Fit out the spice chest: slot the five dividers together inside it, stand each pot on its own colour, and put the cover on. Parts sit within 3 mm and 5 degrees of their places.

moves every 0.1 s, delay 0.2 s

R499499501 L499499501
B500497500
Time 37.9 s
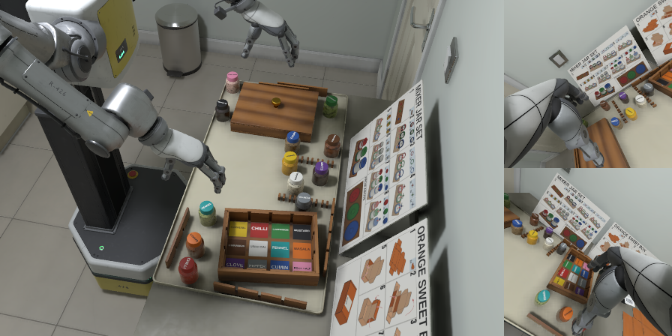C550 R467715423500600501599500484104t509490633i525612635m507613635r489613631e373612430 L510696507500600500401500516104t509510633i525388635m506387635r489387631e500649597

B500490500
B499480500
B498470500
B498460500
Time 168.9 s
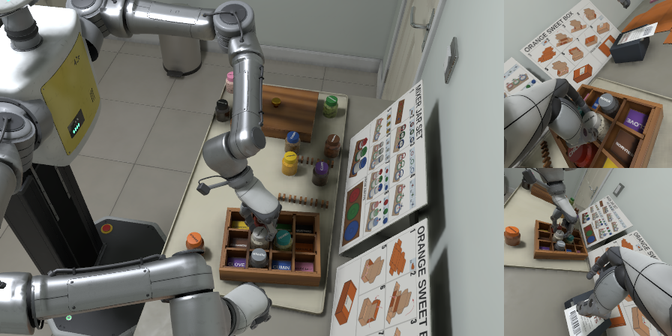C550 R496730346499600500570500572032t513517634i516584635m507547580r489544572e395663326 L506758414504600495418506558017t515473634i517427635m507452568r489453560e488679514

Lt501484496
Lt501484496
Lt501484496
L500499501t500488497i501512497
L500500501t500496499i500504499
Lt500501500i500499500
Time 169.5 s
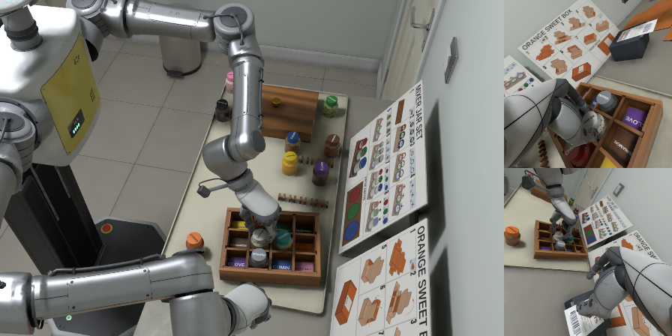C550 R496730346499600500570500572032t513517634i516584635m507547580r489544572e395663326 L506759414504600495418506558017t515473634i517427635m507452568r489453560e488679514

hold
Li501499500
Lt500501500
L499496501t499503500i500497500
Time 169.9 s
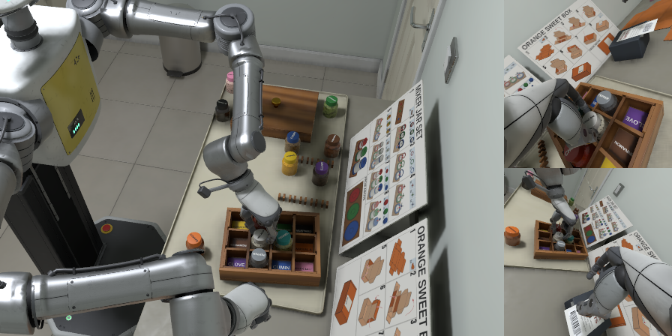C550 R496730346499600500570500572032t513517634i516584635m507547580r489544572e395663326 L506760414504600495418506557020t514475634i517426635m507452568r489453560e488679514

L499487501t499507500i500493500m500501503r500501503
L496479501t498509500i499490500m500501507r500501506
L484478501t499506500m500502508r500501506
L469483501m500500507r500501506
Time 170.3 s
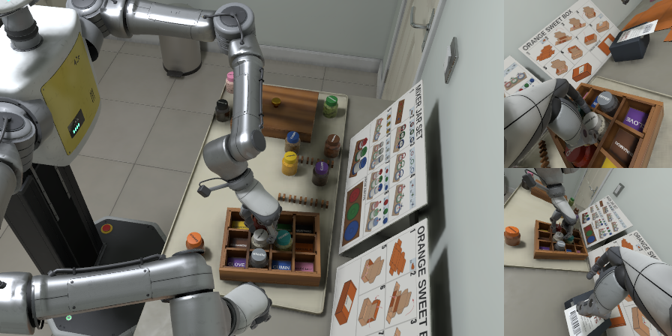C550 R496730346499600500570500572032t513517634i516584635m507547580r489544572e395663326 L506756414504600495418507557027t514479634i517420635m507452570r489454562e488677514

L454489500501500500500m500500505r500502505
L443494500r500502504
L437499499501500499500m500500502
L438504499501500499500
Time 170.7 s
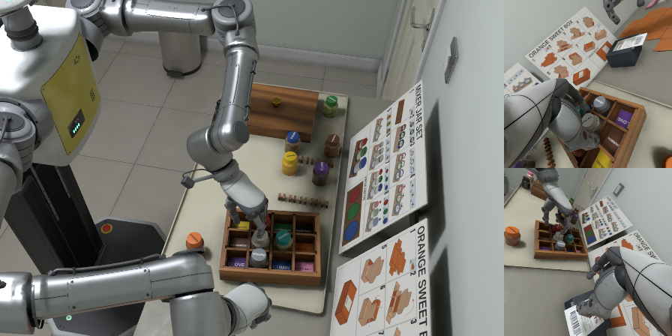C550 R496730346499600500570500572032t513517634i516584635m507547580r489544572e395663326 L492750414504600495418506557034t513484634i516415635m507453579r489456570e487672511

L447509500
L460512501501500500500
L477510501
L491505501
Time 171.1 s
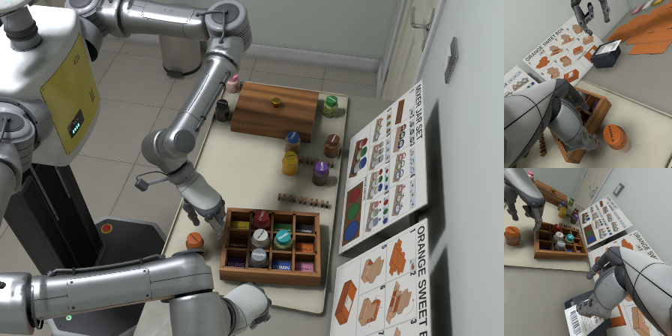C550 R496730346499600500570500572032t513517634i516584635m507547580r489544572e395663326 L469753413506600495418507557034t513484634i516415635m507453580r489457571e484672500

hold
L499500501
hold
hold
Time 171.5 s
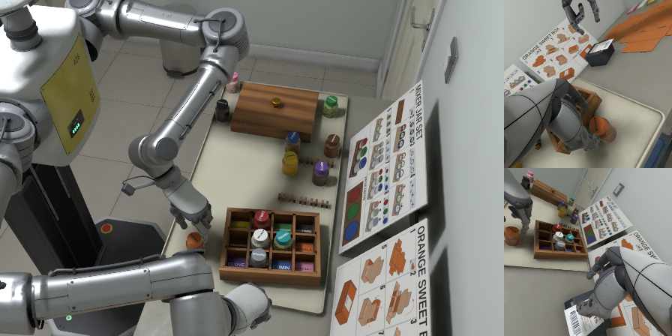C550 R496730346499600500570500572032t513517634i516584635m507547580r489544572e395663326 L465755413505600496418507558034t513484634i516415635m507453580r489457571e484673499

L499506501t500499500i500502500
L498512500t501496500i500505500
L498514500
L499511501500500500500t501496500i500505500
L499507501t500497500i500505500
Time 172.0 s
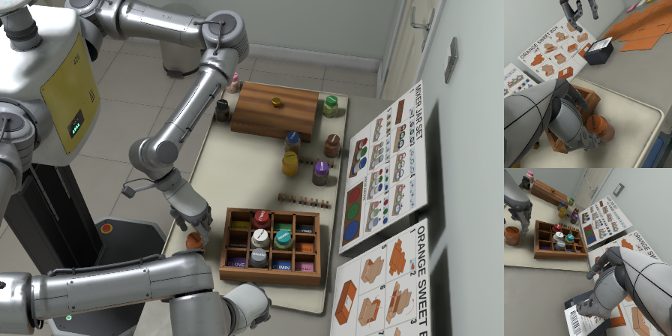C550 R496730346499600500570500572032t513517634i516584635m507547580r489544572e395663326 L465759412505600496418507558030t513482634i516418635m507453580r489457571e484676498

L499503501t500497500i500505500e500506500
Lt501497500i500505500e501506500
Lt501496500i500505500
L499498501500500500500t501496500i500505500
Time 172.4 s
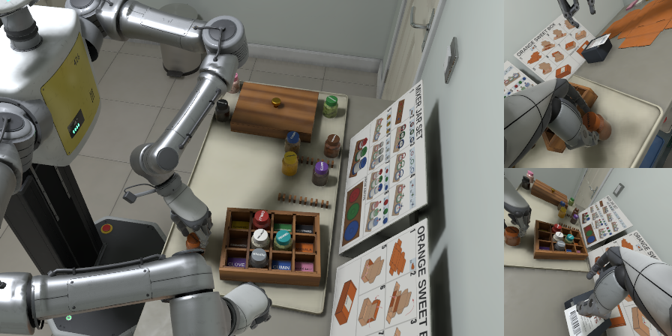C550 R496730346499600500570500572032t513517634i516584635m507547580r489544572e395663326 L465762412505600496418506558023t514478634i516424635m507453580r489457571e484679498

L499500502t501496500i500505500
Lt500499500i500502500
Lt500494499i501508498m500500499r500500499
L499497501t501487497i502514496m500500496r500500497
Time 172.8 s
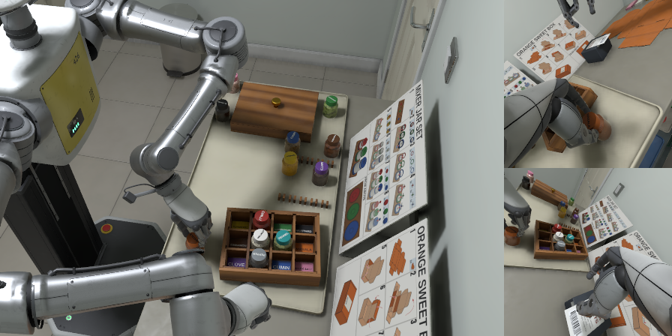C550 R496730346499600500570500572032t513517634i516584635m507547580r489544572e395662326 L465761412505600497418506558019t514475634i516427636m507453580r489457571e484679498

L499492501t501483496i502517495
L502478501t501483496m500500496r500500497
L508465501t501482496i502517495m500500497r500500497
L524460501t501482496m500500497r500500497
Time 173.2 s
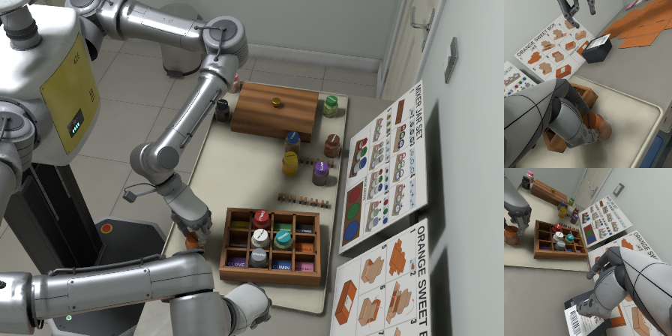C550 R496730346499600500570500572032t513517634i516584635m507547580r489544572e395662326 L465760412505600497418506558017t514474634i516429635m507453576r489457568e484676498

L542462501t501482496m500500497r500500497
L555469501t501482496m500500497r500499497
L560476500t501482495m500500497r500499497
L562482500t501482495m500500497
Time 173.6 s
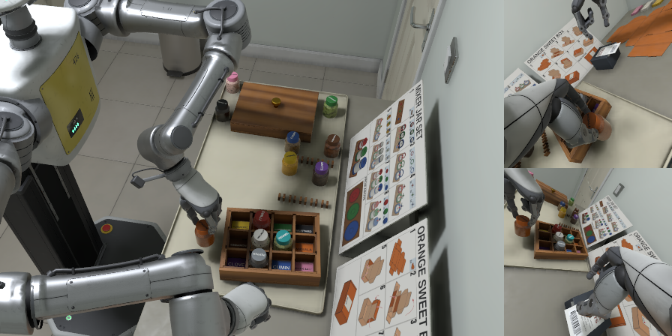C550 R496730346499600500570500572032t513517634i516584635m507547580r489544572e395662326 L477744412505600497418506558017t514474634i516429635m507453572r489457564e486666507

L562486500t501482496m500499497r500499498
L563490501t501483496
L563495501t501483496m500499499r500499499e503517505
L563502501t501482496r500498499
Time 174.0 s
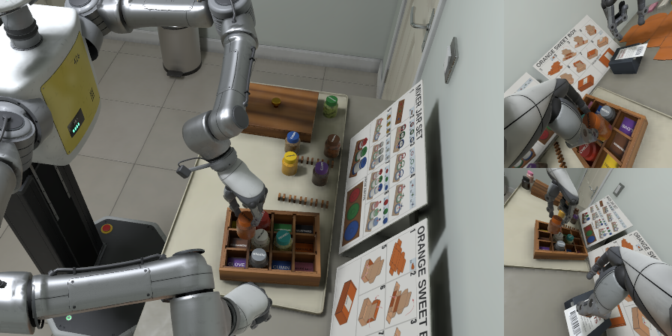C550 R496730346499600500570500572032t513517634i516584635m507547580r489544572e395662326 L504737412505600497419505558017t515474634i516429635m507452569r489455561e487666513

L559511500t501482496
L543521500t501482496
L525527501t501482496i503517495
L509521501t501483495
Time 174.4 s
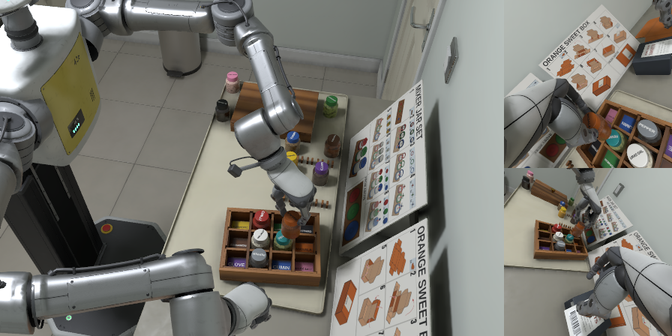C550 R496730346499600500570500572032t513517634i516584635m507547580r489544572e395663326 L530739412504600497418505558018t515474634i516429635m507452568r489453560e488675512

L501510501t501482495
Lt500482496
L498500501t500483496
Lt500483496
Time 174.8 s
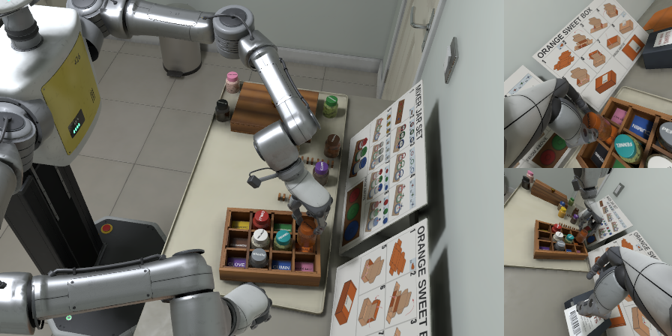C550 R496730346499600500570500572032t513517634i516584635m507547580r489544572e395663326 L534747412505600497418506558017t515474634i517429635m507452568r489453560e488679511

Lt500482496
Lt500482496
L498502501501500501500t500482496
L499507501t500482496
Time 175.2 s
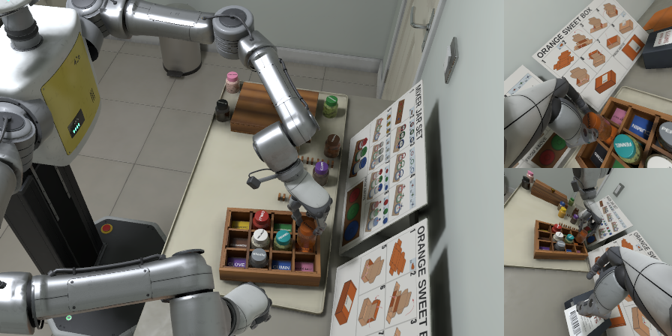C550 R496730346499600500570500572032t513517634i516584635m507547580r489544572e395663326 L534747412505600497418506558018t515474634i517429635m507452568r489453560e488679511

L499513501501500501500t500482495
L499518501500500501500t500482495
L499520502t500482495
L499518502t500483496
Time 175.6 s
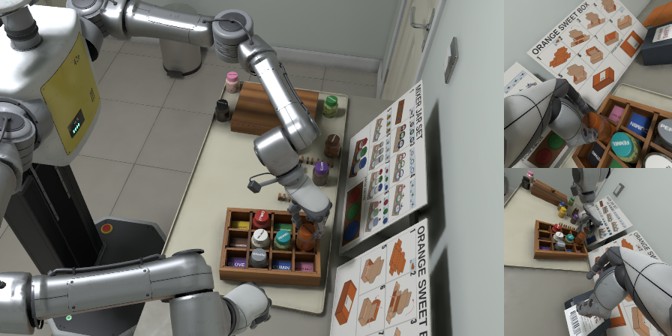C550 R496730346499600500570500572032t513517634i516584635m507547580r489544572e395663326 L534753411503600498418504558017t515474634i517429635m507452568r489453560e487682509

L498513501t500483496
L498508501t500483496
L499503501t500483496
Lt500483496
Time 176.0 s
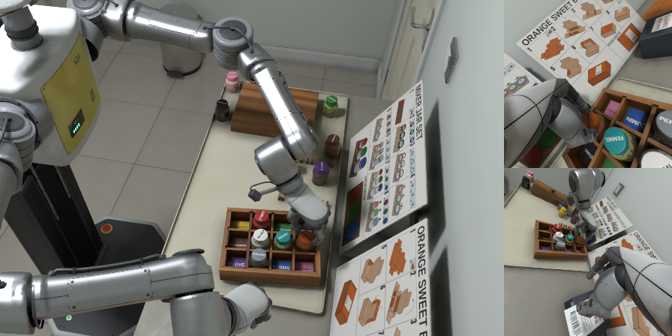C550 R496730346499600500570500572032t513517634i516584635m507547580r489544572e395663326 L534759411503600498418504558017t515474634i517429635m507452568r489453560e487686509

Lt500483496
Lt500482496
Lt500487497i501513497
L498499501t500495499i500504499
L498500501t500501500i500499500
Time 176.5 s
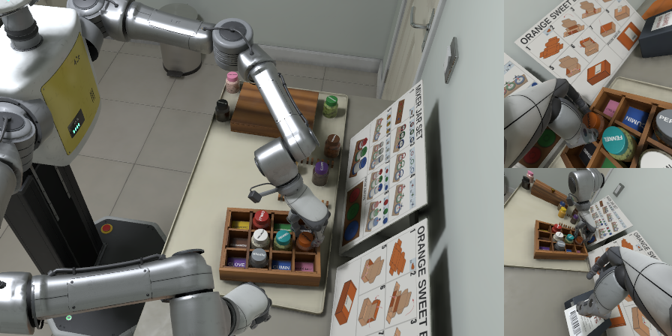C550 R496730346499600500570500572032t513517634i516584635m507547580r489544572e395663326 L534759411503600498418504558018t514474634i516429635m507452568r489453560e487686509

hold
L499499502t500501500
L499498502i501499500
L499495502t500503500i501497500
L499487501t499506500i500491500m500501503r500501503
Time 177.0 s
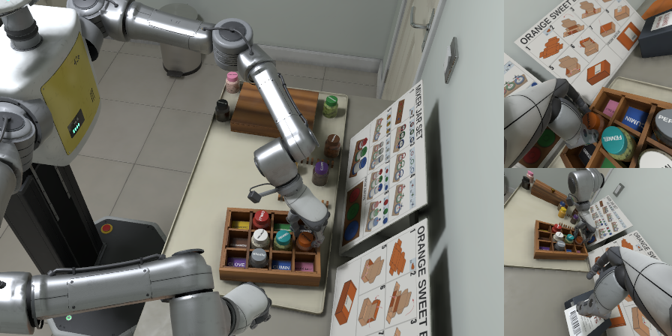C550 R496730346499600500570500572032t513517634i516584635m507547580r489544572e395663326 L534760411503600498418504558021t514476634i516427635m507452568r489453560e487686509

L499480504t499509500i500489500m500501507r500503506
L497479517t499506500i499491500m500502508r500503507
L496482533m499500507r500502507
L496487549m499500505
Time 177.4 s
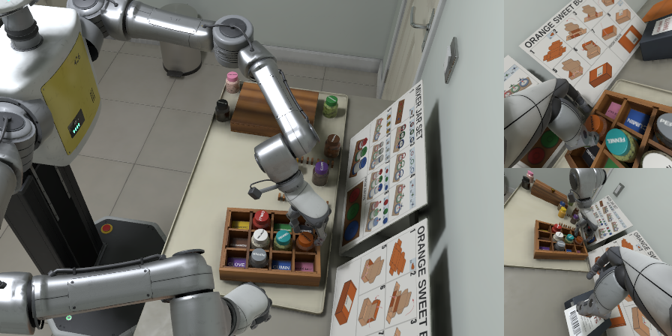C550 R496730346499600500570500572032t513517634i516584635m507547580r489544572e395663326 L534754412503600498418504558032t513483634i517417636m507453573r489455565e488682512

L495491560500500500500r500500503
L494496566500500500500m500500502r500500502
L494498567t500499500
L493501566500501500500
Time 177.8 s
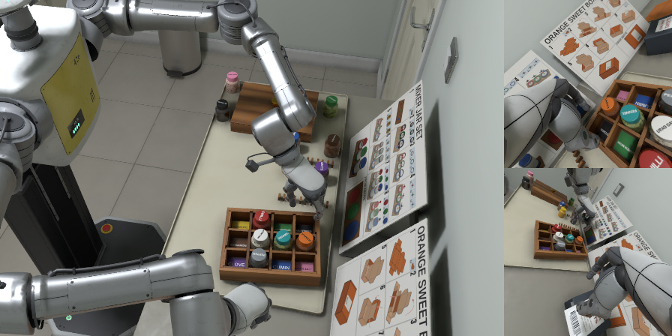C550 R496730346499600500570500572032t513517634i516584635m507547580r489544572e395663326 L532749433504600497418505558035t513485634i516414636m506453579r489457570e490676535

L494503566
L494505566
L494507564
L495510556
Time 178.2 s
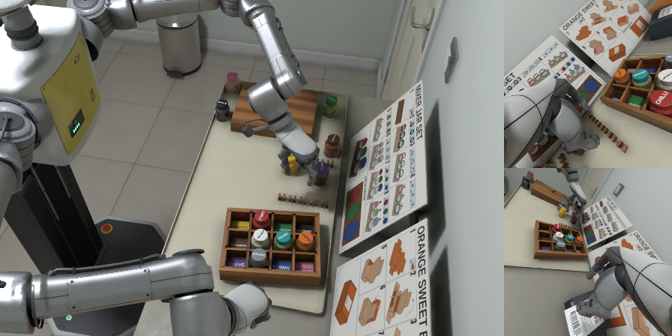C550 R496730346499600500570500572032t513517634i516584635m507547580r489544572e395663326 L530750460505600496419506558034t513484634i516414636m507453580r489457571e486674561

L496512544500500500500
L497510525
L498506510
hold
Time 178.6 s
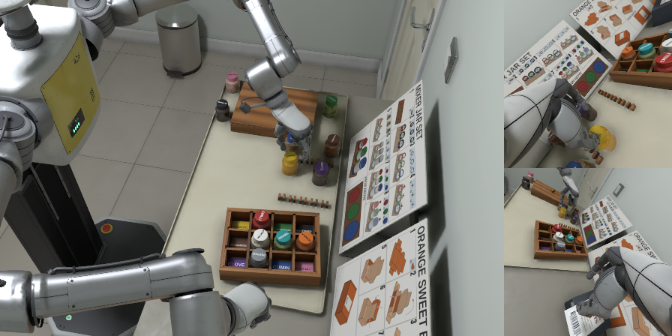C550 R496730346499600500570500572032t513517634i516584635m507547580r489544572e395663326 L529754480506600496419507558034t513484634i516414636m507453580r489457571e480675576

hold
hold
hold
L498506502t500498500i500504500
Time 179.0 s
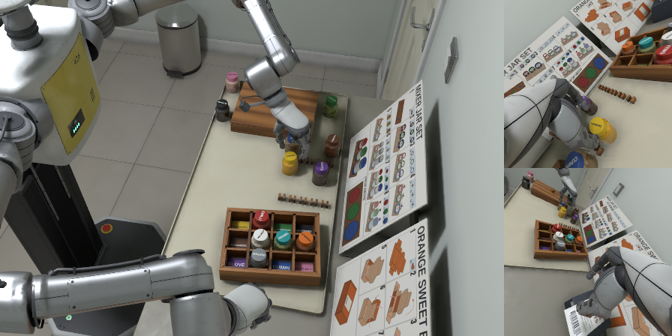C550 R496730346499600500570500572032t513517634i516584635m507547580r489544572e395663326 L528755481505600497419506558034t513484634i516414636m507453580r489457571e480675576

L497513501t500496500i500505500
L497516501500499501500i500505500
L499513501t500497500i500506500
L499508501t500497500i500506500
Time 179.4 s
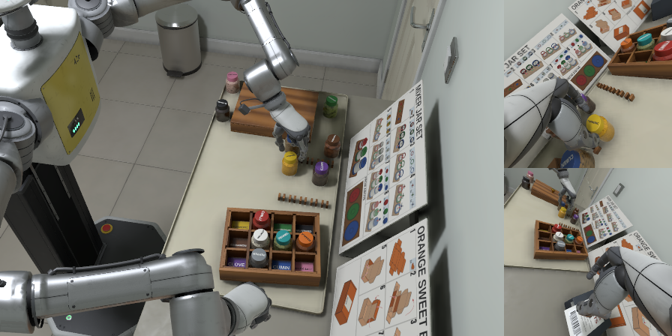C550 R496730346499600500570500572032t513517634i516584635m507547580r489544572e395663326 L528760481505600497419506558029t513481634i516419636m507453580r489457571e481678575

Lt500497500i500506500
Lt501496500i500506500
Lt501496500i500506500
Lt501495500i500506500
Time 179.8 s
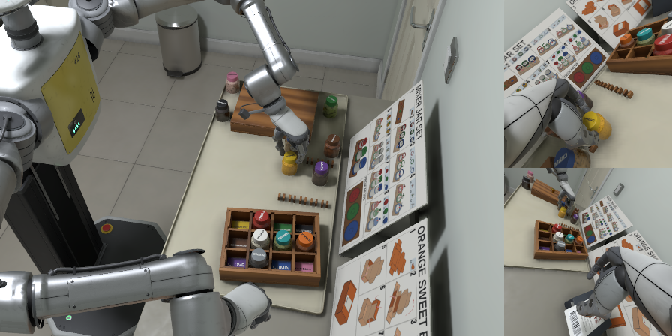C550 R496730346499600500570500572032t513517634i516584635m507547580r489544572e395663326 L528762481504600497418505558022t514478634i516425636m507453580r489457571e481679575

Lt500499500i500501500
Lt501494499i501507498r500500499
Lt501487497i502513496m500500497r500500497
L499497501t501482496i502518495
L498492500t501483496i502517495m500500496r500500497
